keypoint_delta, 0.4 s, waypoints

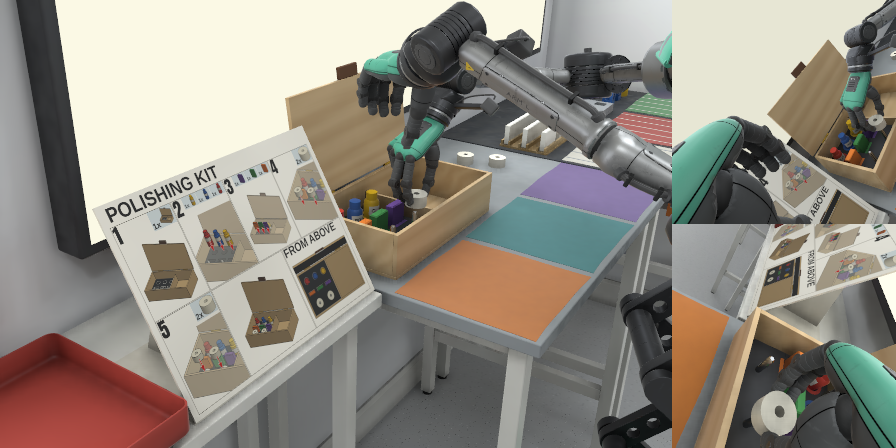R 147 532 1282, -1 100 0, -76 -1 -65, 33, tips 15 21 124, 24 69 126, 7 68 125, -10 43 56, -22 42 50. L 86 299 967, -10 93 35, 26 36 -89, 51, tips 15 -14 125, 21 -80 125, 4 -80 125, -12 -81 122, -28 -83 110. Base. Camera 1439, 0 42 91, 100 0 0

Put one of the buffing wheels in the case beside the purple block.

R500505500489500490511500509t502512498i499492498m499496499r500500500l501500500 L500500500501502496499498504t500500500i500500500m500500500r500500500l500500500 B500500500
